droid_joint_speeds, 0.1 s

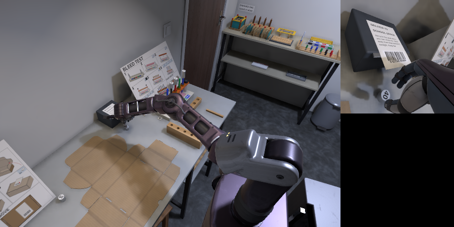R joints 94 39 -126 54 -108 63 -85, 617 -418 47, 0 0 -100, 37 -93 0, 30, tips 12 18 105, 20 61 105, 5 61 105, -8 34 55, -18 32 50. Torso joints 712. Base. Camera 155 226 843, 23 -69 -69, -94 -34 3

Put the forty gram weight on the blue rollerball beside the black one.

[-0.11, -0.06, 0.01, -0.13, 0.01, -0.07, -0.01, 0.62, 0.000, 0.000, 0.000, 0.000, 0.000, 0.000, 0.000, 0.000, 0.000, 0.000, 0.000, 0.000, 0.000, 0.000, 0.000, -0.001, 0.000, 0.000, 0.00]
